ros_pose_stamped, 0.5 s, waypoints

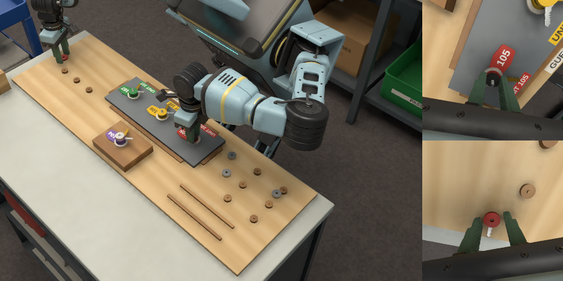R 449 -449 24, 0 1 -100, 88 47 1, 38. L 406 129 48, 0 0 -100, -96 -27 0, 22. Base. Camera 1026 804 1097, -46 -45 -76, -70 72 0
right_pose: {position: {x: 0.4488, y: -0.4493, z: 0.0243}, orientation: {x: -0.514, y: -0.858, z: -0.006, w: 0.002}}
right_gripper: {position: 0.0379}
left_pose: {position: {x: 0.4063, y: 0.1293, z: 0.0479}, orientation: {x: -0.796, y: 0.605, z: -0.002, w: 0.001}}
left_gripper: {position: 0.0224}
base: {forward: 0.0000, left: 0.0000, turn_left: 0.000}

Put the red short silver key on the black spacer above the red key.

right_pose: {position: {x: 0.4487, y: -0.4493, z: 0.0236}, orientation: {x: -0.515, y: -0.857, z: -0.006, w: 0.002}}
right_gripper: {position: 0.0188}
left_pose: {position: {x: 0.4063, y: 0.1293, z: 0.0474}, orientation: {x: -0.796, y: 0.606, z: 0.002, w: -0.003}}
left_gripper: {position: 0.0344}
